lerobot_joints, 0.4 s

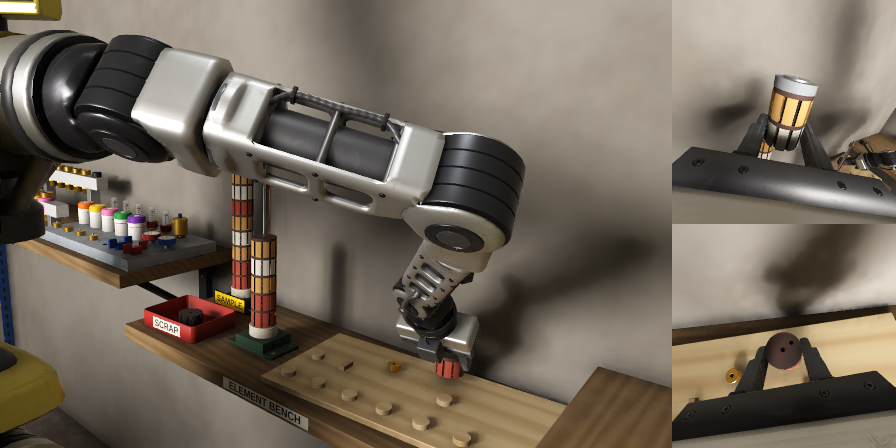R joints 56 71 -93 97 -158 29 -108, 498 -393 54, 67 -2 -74, -3 -100 0, 44. L joints 19 25 5 123 68 -55 -20, 509 172 401, 75 -66 0, -66 -75 0, 44. Torso joints 406. Base. Camera -305 -626 442, 85 48 -21, 50 -87 3
{"right_j1.pos": 55.8, "right_j2.pos": 70.7, "right_j3.pos": -93.3, "right_j4.pos": 96.6, "right_j5.pos": -157.6, "right_j6.pos": 28.7, "right_j7.pos": -107.7, "right_grip.pos": 40, "left_j1.pos": 19.1, "left_j2.pos": 24.9, "left_j3.pos": 4.7, "left_j4.pos": 122.6, "left_j5.pos": 67.9, "left_j6.pos": -54.7, "left_j7.pos": -20.3, "left_grip.pos": 40, "t1.pos": 406.5, "forward.pos": 0.0, "left.pos": 0.0, "turn_left.pos": 0.0}

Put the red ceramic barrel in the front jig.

{"right_j1.pos": 61.8, "right_j2.pos": 71.9, "right_j3.pos": -89.4, "right_j4.pos": 111.6, "right_j5.pos": -152.2, "right_j6.pos": 48.7, "right_j7.pos": -105.8, "right_grip.pos": 31, "left_j1.pos": 19.1, "left_j2.pos": 24.8, "left_j3.pos": 4.7, "left_j4.pos": 122.7, "left_j5.pos": 67.9, "left_j6.pos": -54.6, "left_j7.pos": -20.3, "left_grip.pos": 31, "t1.pos": 406.6, "forward.pos": 0.0, "left.pos": 0.0, "turn_left.pos": 0.0}
